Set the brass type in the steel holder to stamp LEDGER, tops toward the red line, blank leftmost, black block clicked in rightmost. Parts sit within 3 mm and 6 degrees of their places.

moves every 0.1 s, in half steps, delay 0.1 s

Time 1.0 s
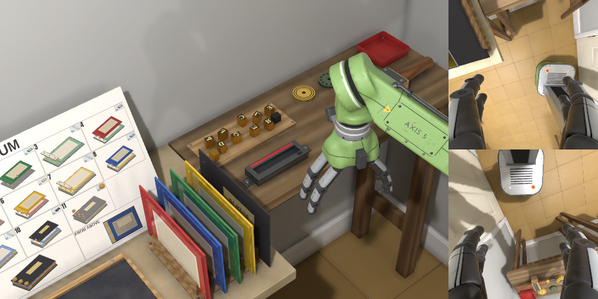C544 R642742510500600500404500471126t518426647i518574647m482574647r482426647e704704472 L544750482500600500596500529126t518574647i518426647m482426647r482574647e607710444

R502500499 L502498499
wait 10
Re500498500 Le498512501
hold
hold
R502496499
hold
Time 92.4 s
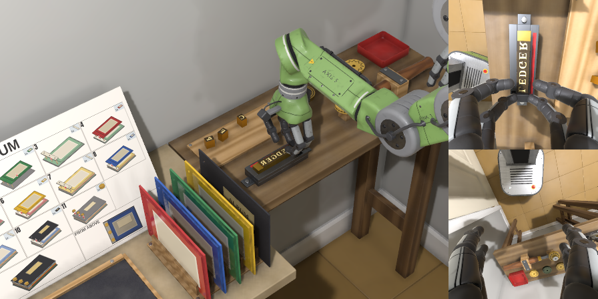C544 R614742549500600500404500471126t518426647i518574647m482574647r482426647e677703511 L524791556494600496441500581026t518521630i518479630m482483647r482515647e573725497

L502508499m500504499r500499500
L500504500m500506499r500497499
Lm500509498r500495498
Lm500511497r500494497
Lm500513496r500492497
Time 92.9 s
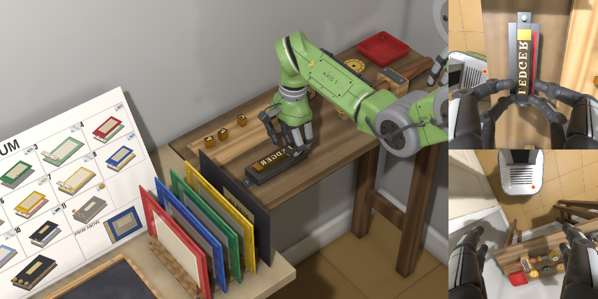C544 R614742549500600500404500471126t518426647i518574647m482574647r482426647e677703511 L524792556495600496441500581026t518521630i518479630m482483648r482516647e573725497

Lm500506497r500498498
Lm500502497r500501498
Lm500498498r500503499
Lm500495499r500504500
Lm500493501r500505501
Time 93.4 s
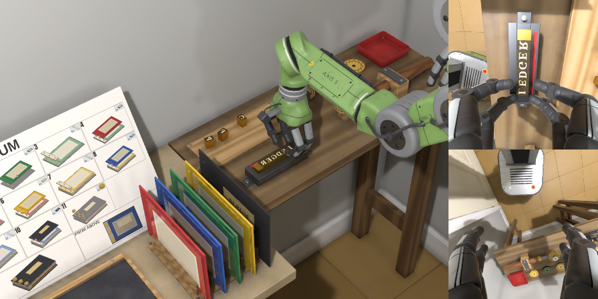C544 R614742549500600500404500471126t518426647i518574647m482574647r482426647e676703511 L523792556494600496441500581026t518521630i518479630m482482646r482519646e573725498

Lm500493503r500502501
Lm500498502r500500501
Lm500501500r500499500
Lm500503499
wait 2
L503492498
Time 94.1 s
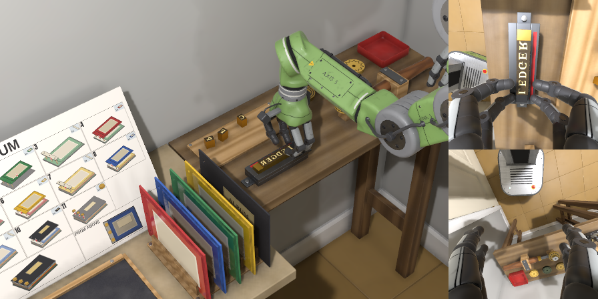C544 R614742549500600500404500471126t518426647i518574647m482574647r482426647e677703511 L523792556494600496441500581026t518521630i518479630m482478647r482521647e573725497

L504488499
L506484498
L507484492
L511488485
L513492481
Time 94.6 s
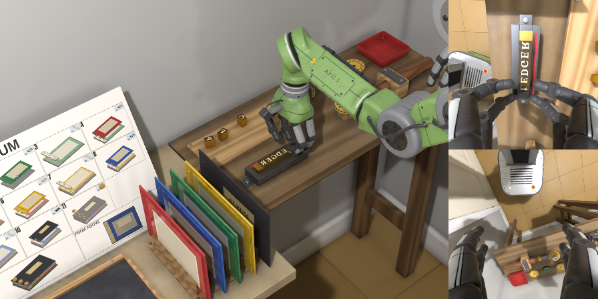C544 R614742549500600500404500471126t518426647i518574647m482574647r482426647e677703511 L525789555494600496441500581026t518521630i518479630m482478647r482521647e575725496

L516498481
L513504483
L509510488
L504512495
L503516498
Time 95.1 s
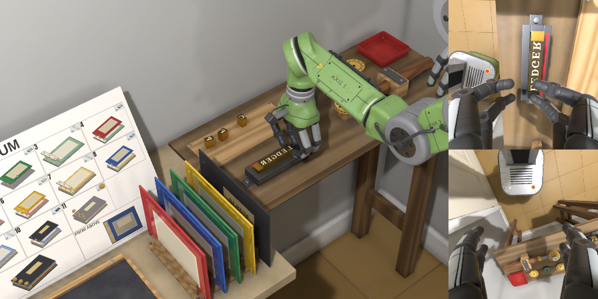C544 R614742549500600500404500471126t518426647i518574647m482574647r482426647e676703511 L527790552494600496441500581026t518521630i518479630m482478647r482520646e577725493

L502522496r500502501
L502522493r500504503
L504520492r500504503
L504520492r500503503
L504518492r500502503
